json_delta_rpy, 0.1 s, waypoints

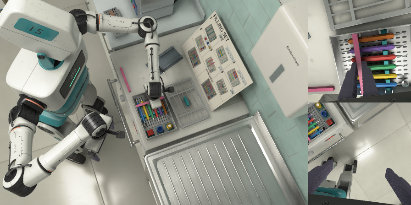R 377 -213 345, 0 0 -100, 0 -100 0, 128. L 447 127 43, -11 12 -99, 65 -74 -17, 11. Base. Camera 631 -430 1576, -10 34 -93, 93 36 3

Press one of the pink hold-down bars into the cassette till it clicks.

{"right": {"position": {"x": -0.1, "y": 0.2, "z": 0.2}}, "left": {"position": {"x": -2.5, "y": 2.2, "z": -4.8}, "rotation": {"roll": -7.2, "pitch": -5.8, "yaw": 0.4}, "grip": 0.00}, "base": {"forward": 0.0, "left": -0.1, "turn_left": 0.0}}
